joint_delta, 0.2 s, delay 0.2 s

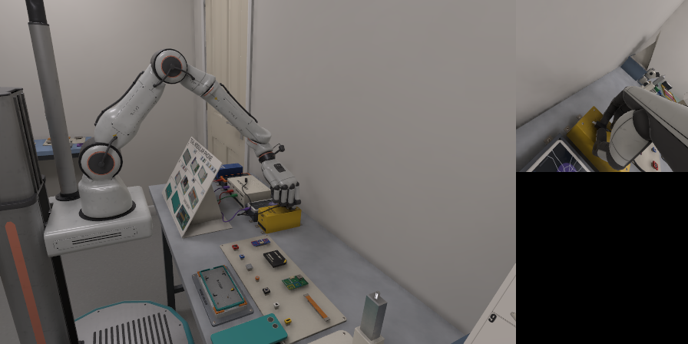R joints 0 32 101 -69 59 98, 666 -131 68, 2 -4 -100, 23 -97 4, 0, tips 25 53 153, 26 82 155, 9 62 102, -14 57 91, -30 56 82. Torso joints 490. Base. Camera 96 -1028 590, 42 84 -33, 90 -44 4

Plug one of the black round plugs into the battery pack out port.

R499502500501500499500t501509496i501489496m500500493r500501494l500502495 B500500500
